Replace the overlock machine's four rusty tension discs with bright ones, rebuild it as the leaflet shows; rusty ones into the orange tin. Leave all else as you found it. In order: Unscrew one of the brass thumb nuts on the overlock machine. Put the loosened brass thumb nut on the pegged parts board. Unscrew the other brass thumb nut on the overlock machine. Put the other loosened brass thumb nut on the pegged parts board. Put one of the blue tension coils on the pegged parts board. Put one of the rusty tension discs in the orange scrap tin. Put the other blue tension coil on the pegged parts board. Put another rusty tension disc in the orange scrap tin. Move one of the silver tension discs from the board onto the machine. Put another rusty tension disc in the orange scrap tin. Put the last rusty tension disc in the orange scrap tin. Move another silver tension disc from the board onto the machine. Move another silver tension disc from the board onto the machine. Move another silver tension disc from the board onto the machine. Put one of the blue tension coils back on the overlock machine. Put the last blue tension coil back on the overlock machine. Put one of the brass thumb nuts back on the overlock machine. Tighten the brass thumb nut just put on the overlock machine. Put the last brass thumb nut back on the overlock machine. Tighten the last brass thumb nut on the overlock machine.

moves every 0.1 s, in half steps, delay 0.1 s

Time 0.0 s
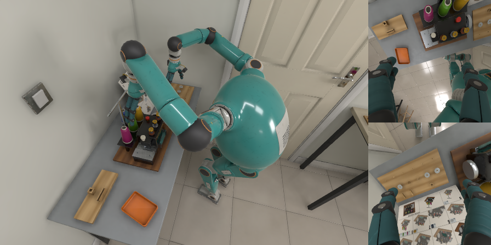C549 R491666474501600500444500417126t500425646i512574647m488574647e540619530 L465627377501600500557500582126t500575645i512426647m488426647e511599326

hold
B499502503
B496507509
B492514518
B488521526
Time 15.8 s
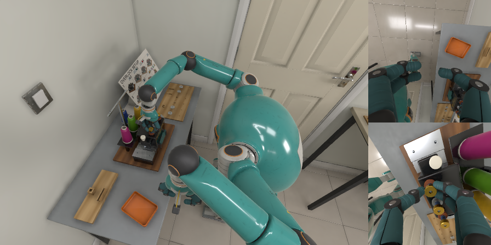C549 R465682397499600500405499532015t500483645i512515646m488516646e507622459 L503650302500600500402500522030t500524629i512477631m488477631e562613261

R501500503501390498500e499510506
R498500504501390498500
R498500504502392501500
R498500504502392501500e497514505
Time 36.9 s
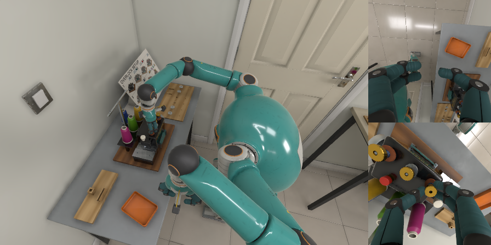C549 R465681398500600500556500417014t500484645i512516646m488516647e506629460 L503650302500600500402500522030t500524629i512477631m488477631e562613261

R499498497500390500500
R499496497503390499500e501502498
R499498497503392499500
R499498497502392501500
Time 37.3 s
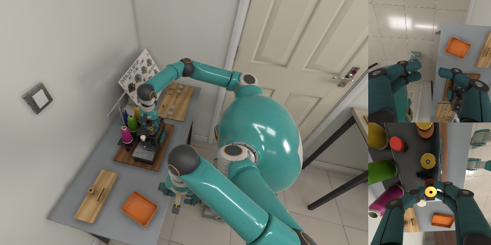C549 R464681397499600500599501485014t500484645i512516646m488516647e505631460 L503650302500600500402500522030t500524629i512477631m488477631e562613261

R501500498500392500500e498502499
R502496496501392498500
R501496498503398499500
R501498498500436500500
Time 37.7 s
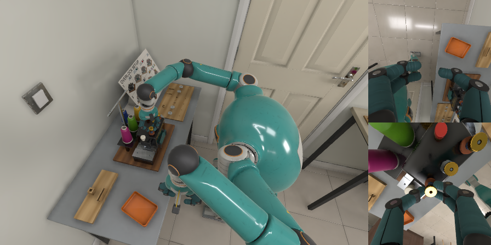C549 R464680397500600500580500560014t500484645i512516646m488516647e505632459 L503650302500600500402500522030t500524629i512477631m488477631e562613261

hold
hold
hold
R500496500
R500492500
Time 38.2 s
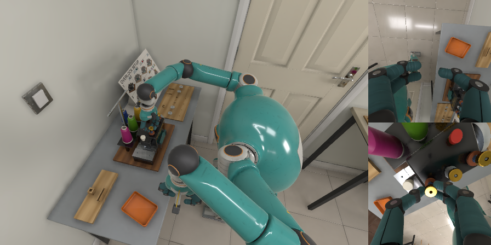C549 R464680397500600500567501574014t500484645i512516646m488516647e505632459 L503650302500600500402500522030t500524629i512477631m488477631e562613261

R500482500
R501474503500502500500
R505466513500516500500
R508464529500532500500
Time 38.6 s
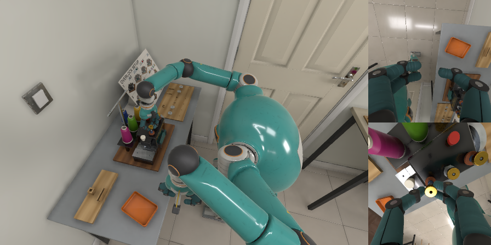C549 R465676397500600499568501573014t500484645i512516646m488516647e505630460 L503650302500600500402500522030t500524629i512477631m488477631e562613261

R516474559500548500500e516480554
R523490586500558500500e526488584
R526498599500562500500e533496593
R527500602498564499500e539500590
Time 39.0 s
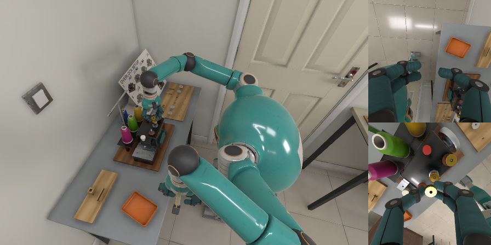C549 R468671409499600500588501548014t500484645i512516646m488516647e509627470 L503650302500600500402500522030t500524629i512477631m488477631e562613261

R527500600499564497500e543500585
R527500600499564497500e547498578
R526498599500562500500e556496578
R527502600500562500500e558498573
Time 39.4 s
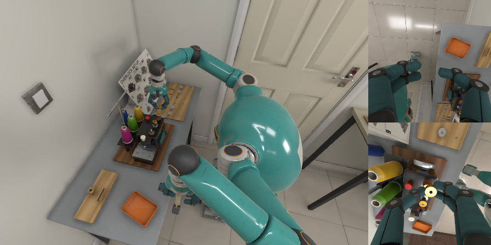C549 R474671434499600499600501495014t500484645i512516646m488516647e521627494 L503650302500600500402500522030t500524629i512477631m488477631e562613261

R527504600501564498500e563498568
R526504599499564497500
R526510599499562497500
R526516599500562500500
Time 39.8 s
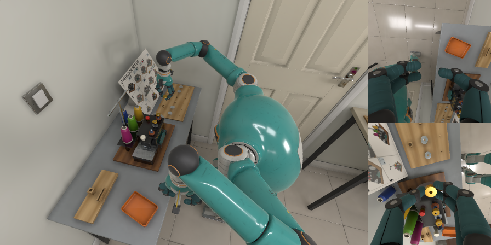C549 R480672456499600499586500449014t500484645i512516646m488516647e535627508 L503650302500600500402500522030t500524629i512477631m488477631e562613261

R526524597500564500500
R526534594500562500500
R523544591501562498500e563508535
R523552586501562498500e558506528
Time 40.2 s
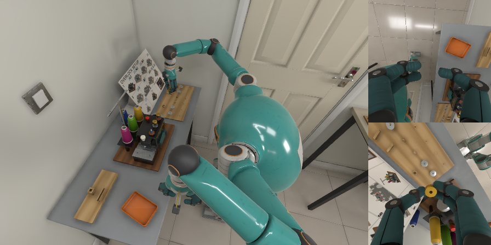C549 R485678477499600500553500415014t500484645i512516646m488516647e550629518 L503650302500600500402500522030t500524629i512477631m488477631e563613261

R522560579500562500500
R521566577500564500500
R518570573502562501500
R518576569500562500500
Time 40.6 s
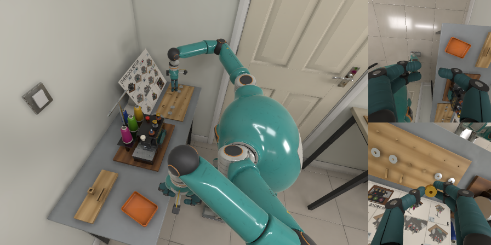C549 R489692495500600500507500400014t500484645i512516646m488516647e560633523 L503650302500600500402500522030t500524629i512477631m488477631e562613261

R518574564500562500500
R517570561500562500500
R514556549502552501500
R510538534502540501500
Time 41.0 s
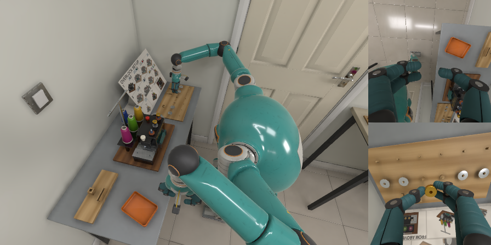C549 R493708508500600500462500408014t500484645i512516646m488516647e565637525 L503650302500600500402500522030t500524629i512477631m488477631e562613261

R506518516500522500500
R500504504
hold
hold
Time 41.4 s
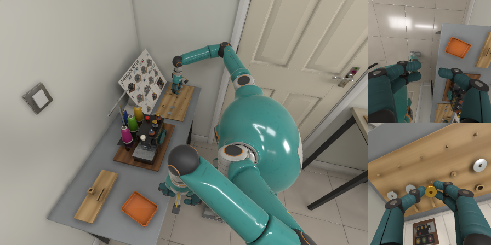C549 R494711512500600500449500414014t500484645i512516646m488516647e566637525 L503650302500600500402500522030t500524629i512477631m488477631e562613261

R504508495
R510516494e503496499
R509520495
R504520497
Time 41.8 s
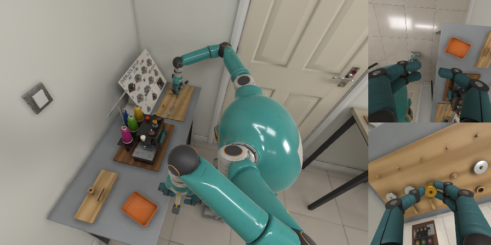C549 R495713511500600500449500414014t500484645i512516646m488516647e566637525 L503650302500600500402500522030t500524629i512477631m488477631e562613261

R503522499
R501518498
R500516500
R500516500
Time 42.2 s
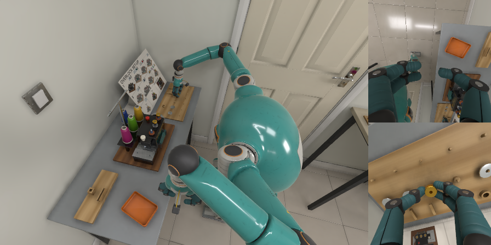C549 R495718510500600500449500414014t500484645i512516646m488516647e565639525 L503650302500600500402500522030t500524629i512477631m488477631e562613261

R500512500
R500510500
R502510501
R499504502t500511496i500490497m500490497
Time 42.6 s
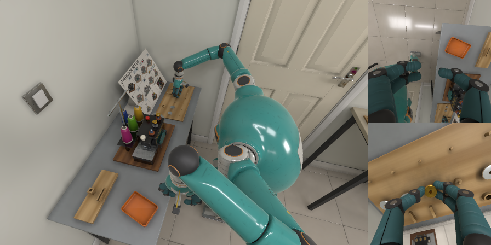C549 R495720510500600500449500414006t500489643i512513645m488512645e565639525 L503650302500600500402500522030t500524629i512477631m488477631e562613261

R501500503502502501500i500498499m500495498
Rt500501500i500499500m500494498
Rt500503498i500498499m500493497
R502498505t500504498i500497499m500492497
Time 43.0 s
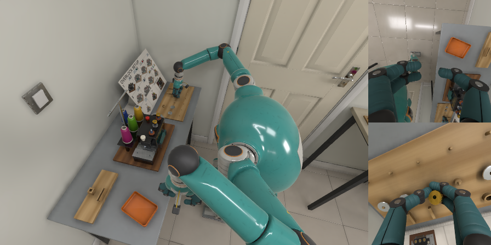C549 R495720510499600500449500414000t500496641i512507643m488511645e565639525 L503650302500600500402500522030t500524629i512477631m488477631e562613261

R502490505
R501480503
R491472496t500504499i500495499m500491497
R479470488t500505498
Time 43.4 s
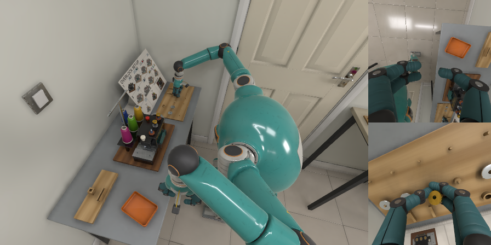C549 R495718510500600500449500414000t500497640i512506643m488508644e566639525 L503650302500600500402500522030t500524629i512477631m488477631e562613261

R469482481t500504499i500497499m500496499
R462496477t500499502i500500501m500499501
R460502476t500498502i500501501m500500501
R459500474t500499501
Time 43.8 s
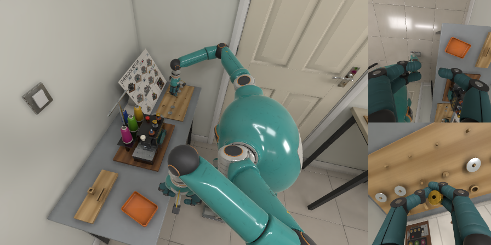C549 R488714506500600500449500414000t500496642i512506644m488506645e558640523 L503650302500600500402500522030t500524629i512477631m488477631e562613261

R461500475t500501500i500499500m500498499
R464504478
R474508485
R486512491e487498494
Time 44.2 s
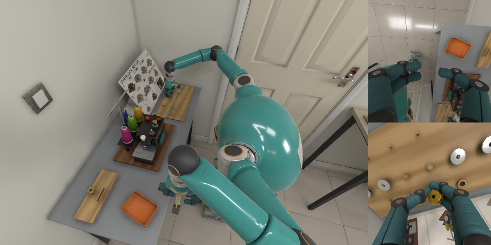C549 R480715501500600500449500414000t500496643i512506645m488506645e551642520 L503650302500600500402500522030t500524629i512477631m488477631e562613261

Rm500497500e493496497
Ri500498500
hold
R500502500t500502500m500497499
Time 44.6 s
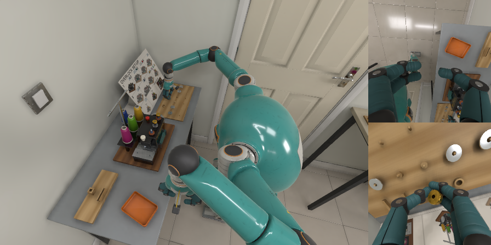C549 R479716500500600500449500414000t500496643i512506645m488506646e550642520 L503650302500600500402500522030t500524629i512477631m488477631e562613261

Ri500498499
Rt500503499
Ri500497499m500497499
hold
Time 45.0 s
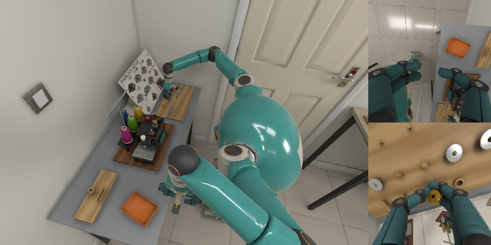C549 R479717500499600500449500414000t500496643i512506645m488505646e550642520 L503650302500600500402500522030t500524629i512477631m488477631e562613261

R500500500498500504500
R502504501492500512500t500503499m500496498
R502506501488500516500
R503506504485500517500t500504499
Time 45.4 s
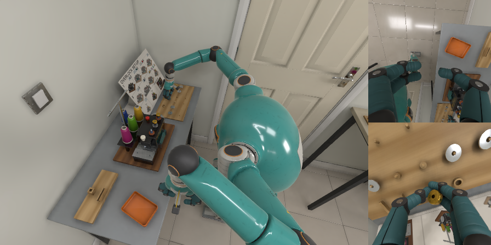C549 R479717500492600495449492414000t500496643i512505645m488505645e554642521 L503650302500600500402500522030t500524629i512477631m488477631e562613261

R504506502487498518500i500497499
R502506501487500518500m500496498
R502506501488500516500t500504498i500496498
R501506503488500516500m500495498
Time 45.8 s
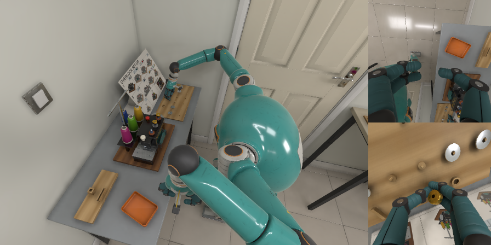C549 R479719500480597485451477416000t500497644i512506645m488505645e561642524 L503650302500600500402500522030t500524629i512477631m488477631e562613261

R502504501485500517500
R504504502485500517500t500504498
R503504504491500514500t500505498
Ri500495498
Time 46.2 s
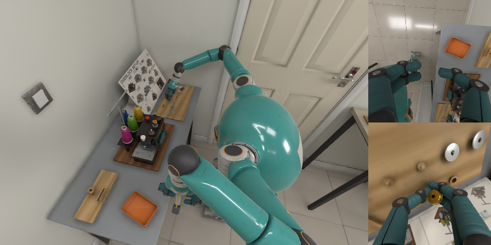C549 R479720500470592477454465418000t500497643i512505645m488505645e567643525 L503650302500600500402500522030t500524629i512477631m488477631e562613261

R500500500499500502500m500494498
Rt500506497
R500500500
Rt500503499i500497499m500497499
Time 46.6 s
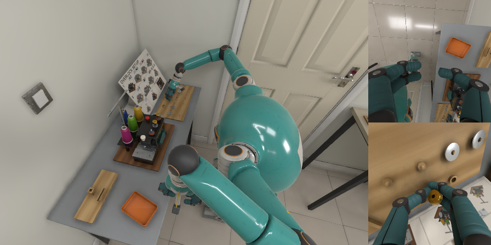C549 R479720500468592476455463419000t500497643i512505645m488505646e568643526 L503650302500600500402500522030t500524629i512477631m488477631e562613261

Rt500499500i500500501m500501500
Rt500498500i500502500m500502500
Rt500497500i500503500m500503500
R500500500498498499500t500496500i500504499m500504500
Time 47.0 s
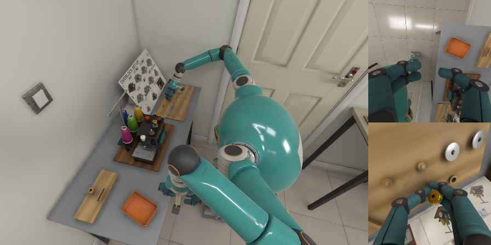C549 R479720500468592476455463419000t500495644i512507646m488507646e568643526 L503650302500600500402500522030t500524629i512477631m488477631e562613261

Rt500492501i500506500m500506500
R500500500500500500500t500492501i500506501m500506500
Rt500494501
Ri500503501m500503501
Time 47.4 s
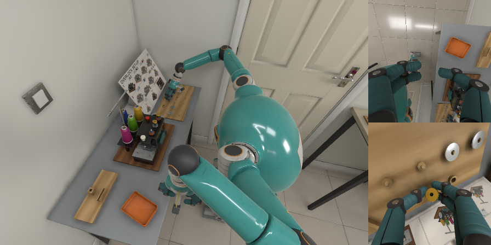C549 R479720500468592475456463419009t500486645i512513646m488513646e568643526 L503650302500600500402500522030t500524629i512477631m488477631e562613261

hold
Rt500499500
hold
hold
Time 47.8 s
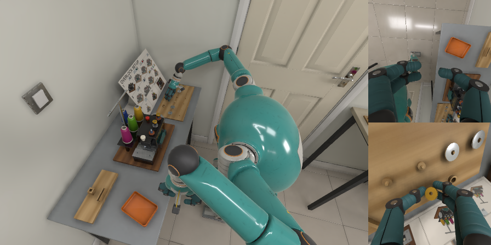C549 R479720500468592475455463419012t500485645i512514646m488515647e568643526 L503650302500600500402500522030t500524629i512477631m488477631e562613261

hold
hold
Rt500496500i500504500m500504500
Rt500492500i500509500m500508500
